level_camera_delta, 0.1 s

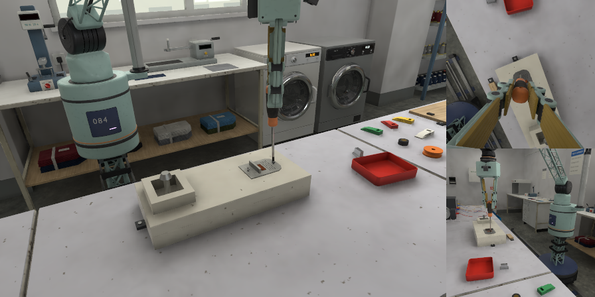R 111 209 687, 0 100 0, -8 0 -100, 31. Camera 461, -2 45 89, 100 5 0

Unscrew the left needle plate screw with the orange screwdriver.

R500500501500540500470
